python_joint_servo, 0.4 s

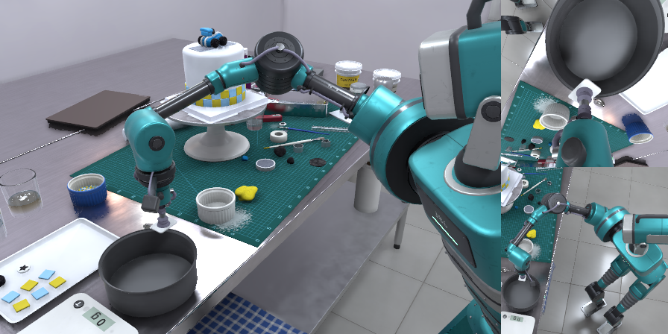R joints -32 145 38 73 -54 72 -80, 528 -224 105, -1 0 -100, 99 17 -1, 0. Torso joints 401. Camera 460 470 597, -12 -87 -48, -99 15 -2
arm.servo_j([-0.561, 2.538, 0.667, 1.268, -0.936, 1.249, -1.400])
arm.gripper.move(0.000)
torso.move(0.401)

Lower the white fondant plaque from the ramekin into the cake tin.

arm.servo_j([-0.701, 2.556, 0.871, 1.179, -1.061, 1.318, -1.340])
torso.move(0.400)
